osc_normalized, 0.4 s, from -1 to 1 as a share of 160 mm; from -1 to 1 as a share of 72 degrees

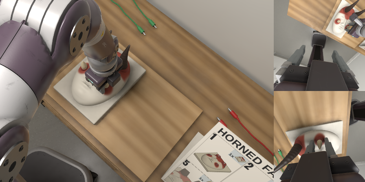R 446 -173 101, 0 0 -100, -96 29 0, 36. L 348 39 364, 0 0 -100, 0 -100 0, 94. Base. Camera 194 -343 857, 34 10 -94, 42 -91 6

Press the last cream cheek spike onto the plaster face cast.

[-0.154, 0.044, 0.394, 0.000, 0.000, 0.000, 0.23, 0.000, -0.001, 0.000, 0.000, 0.000, 0.000, -1.00, 0.000, 0.000, 0.000]
